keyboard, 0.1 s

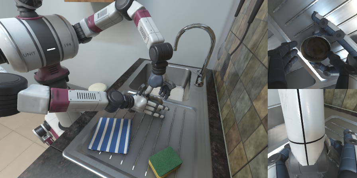R 103 433 486, 80 41 44, 48 0 -88, 78, tips 0 -49 145, 23 84 143, 0 46 146, -23 84 143. L 112 407 491, 3 100 1, -86 3 -51, 77, tips 0 48 145, 23 -46 146, 0 -47 146, -23 -47 146. Camera 1375, 0 58 81, 100 0 0

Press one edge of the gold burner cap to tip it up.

R> x15 L> d2 f2 w1
